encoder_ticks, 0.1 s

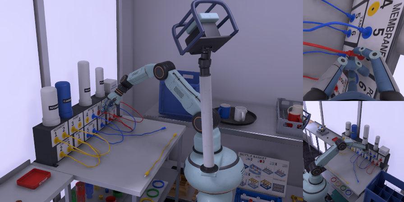R joints 21 40 72 49 51 -42, 677 -111 152, 48 42 -77, 88 -23 42, 19, tips 0 28 102, 12 1 145, -12 1 145. Torso joints 286. Base. Camera -283 1545 889, 33 -88 -33, -93 -36 2
2286,2503,2870,2608,2633,1574,19,0,28,102,12,1,145,-12,1,145,286,0,0,2048

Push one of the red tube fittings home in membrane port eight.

2283,2514,2856,2608,2628,1573,4,0,28,102,-8,-3,134,8,-2,135,286,0,0,2048
